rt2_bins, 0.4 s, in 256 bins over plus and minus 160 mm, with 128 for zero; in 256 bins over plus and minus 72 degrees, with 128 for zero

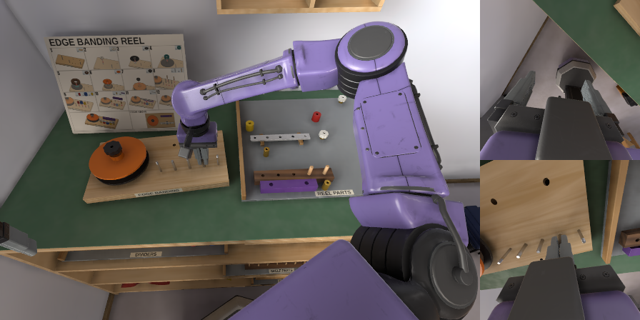R 516 -159 864, 0 0 -100, -49 -87 0, 7. L 427 277 951, 0 0 -100, 0 -100 0, 94. Base. Head -31 52. Camera 112 -38 1381, 52 -32 -79, -52 -85 0

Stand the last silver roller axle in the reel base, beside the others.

0 128 129 134 128 128 128 255 128 128 128 128 128 128 0 128 128 128 128 128
